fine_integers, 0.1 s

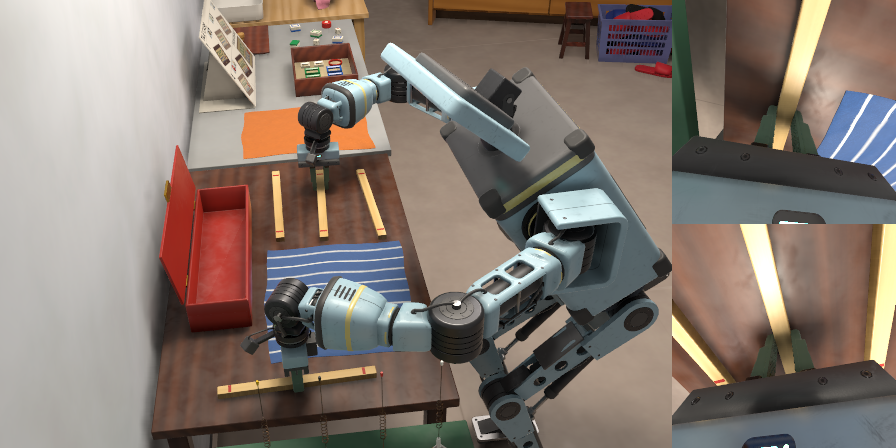R 498 -389 18, 0 0 -100, 99 -10 0, 21. L 643 304 13, 0 0 -100, -2 -100 0, 21. Base. Camera 674 1359 1154, -10 -80 -59, -99 16 -5
49804,-38927,1844,-23296,-21049,-62,2094,64332,30414,1343,31411,-358,-75,2094,0,0,0

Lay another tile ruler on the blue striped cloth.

49820,-38787,3944,-23303,-21049,-70,0,64331,30408,1368,31415,-367,-73,0,-3,-3,1
